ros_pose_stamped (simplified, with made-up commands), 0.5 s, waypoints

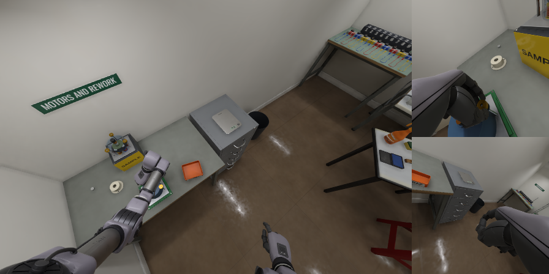R 231 -250 246, 0 0 -100, 100 0 0, 0, tips 32 78 94, 26 110 121, 5 41 64, -11 37 59, -27 36 54. L 322 446 106, 1 0 -100, 84 -54 1, 17, tips 15 -31 124, 22 -63 125, 5 -62 125, -12 -43 56, -28 -40 51. Base. Camera 223 21 1019, 47 15 -87, 31 -95 0
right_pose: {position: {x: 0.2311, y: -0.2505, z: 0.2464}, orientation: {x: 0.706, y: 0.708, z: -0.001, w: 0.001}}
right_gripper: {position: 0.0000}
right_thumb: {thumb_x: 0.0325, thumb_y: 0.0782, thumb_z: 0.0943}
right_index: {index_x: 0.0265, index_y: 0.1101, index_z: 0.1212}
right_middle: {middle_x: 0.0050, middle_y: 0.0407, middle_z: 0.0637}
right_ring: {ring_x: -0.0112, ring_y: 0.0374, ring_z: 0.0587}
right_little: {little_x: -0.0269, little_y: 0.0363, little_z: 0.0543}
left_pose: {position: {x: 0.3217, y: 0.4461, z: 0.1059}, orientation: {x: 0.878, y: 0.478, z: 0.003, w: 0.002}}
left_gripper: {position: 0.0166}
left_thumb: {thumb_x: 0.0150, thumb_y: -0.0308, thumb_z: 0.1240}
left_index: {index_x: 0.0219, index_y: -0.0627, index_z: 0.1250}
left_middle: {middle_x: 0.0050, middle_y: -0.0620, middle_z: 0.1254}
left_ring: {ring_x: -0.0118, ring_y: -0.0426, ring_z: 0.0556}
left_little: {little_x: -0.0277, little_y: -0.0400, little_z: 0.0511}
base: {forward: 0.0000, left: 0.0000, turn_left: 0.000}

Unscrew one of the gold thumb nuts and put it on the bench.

right_pose: {position: {x: 0.2311, y: -0.2503, z: 0.2464}, orientation: {x: 0.706, y: 0.708, z: -0.001, w: 0.000}}
right_index: {index_x: 0.0265, index_y: 0.1100, index_z: 0.1208}
right_middle: {middle_x: 0.0050, middle_y: 0.0401, middle_z: 0.0641}
right_ring: {ring_x: -0.0111, ring_y: 0.0379, ring_z: 0.0584}
right_little: {little_x: -0.0266, little_y: 0.0363, little_z: 0.0542}
left_pose: {position: {x: 0.3215, y: 0.4461, z: 0.1120}, orientation: {x: 0.861, y: 0.508, z: 0.000, w: 0.001}}
left_gripper: {position: 0.0018}
left_thumb: {thumb_x: 0.0169, thumb_y: -0.0463, thumb_z: 0.1192}
left_index: {index_x: 0.0210, index_y: -0.0561, index_z: 0.1231}
left_middle: {middle_x: 0.0050, middle_y: -0.0543, middle_z: 0.1223}
left_ring: {ring_x: -0.0116, ring_y: -0.0422, ring_z: 0.0560}
left_little: {little_x: -0.0275, little_y: -0.0400, little_z: 0.0510}
base: {forward: 0.0000, left: 0.0001, turn_left: 0.000}
